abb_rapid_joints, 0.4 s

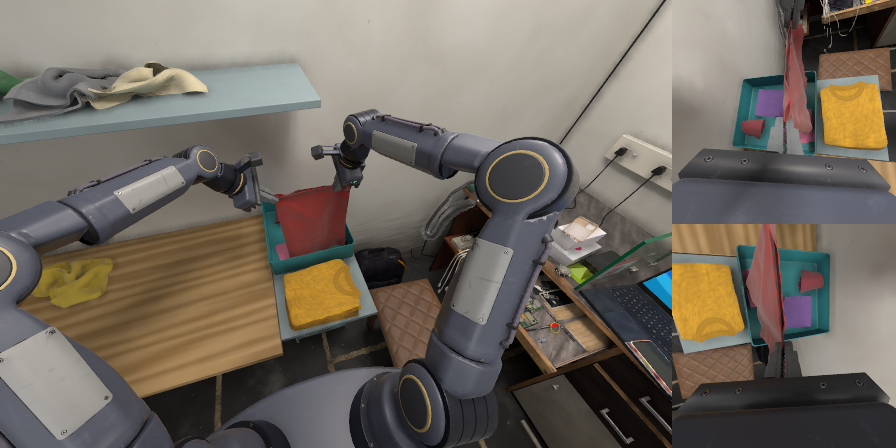R joints 7 29 21 79 -28 57 107, 594 -183 1122, 36 16 -92, 93 0 36, 3. L joints 3 39 31 78 -12 46 -75, 595 3 1120, 29 -57 -76, -93 0 -36, 2. Torso joints 557. Base. Camera 50 -23 1571, 65 -19 -73, -28 -96 0
T_ROB_R: MoveAbsJ [6.6,28.6,21.4,78.9,-28.3,57.3,107.2], vmax, fine, tool0;
T_ROB_R: g_MoveTo 2.7;
T_ROB_L: MoveAbsJ [3.3,39.1,30.8,77.7,-12.2,45.7,-75.5], vmax, fine, tool0;
T_ROB_L: g_MoveTo 2.3;
Set_torso [557.2];
Set_base [0.0,0.0,0.0];

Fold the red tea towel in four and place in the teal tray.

T_ROB_R: MoveAbsJ [6.6,28.5,21.4,78.9,-28.3,57.3,107.2], vmax, fine, tool0;
T_ROB_R: g_MoveTo 0.0;
T_ROB_L: MoveAbsJ [3.4,39.0,30.7,77.7,-12.3,45.8,-75.5], vmax, fine, tool0;
Set_base [-0.1,0.0,0.0];
